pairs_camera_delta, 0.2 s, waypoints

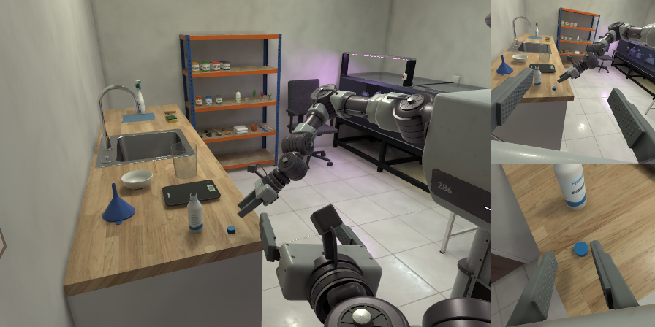R -19 156 1039, -73 64 24, -1 -36 93, 45. L 85 93 487, -11 -32 94, 99 6 13, 104. Camera 630, -1 -92 -39

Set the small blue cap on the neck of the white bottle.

R: position x=-12 y=+21 z=+12 rotation rx=+1.5 ry=+4.6 rz=+0.7 | L: position x=+0 y=+0 z=+0 rotation rx=+0.1 ry=+0.0 rz=+0.1
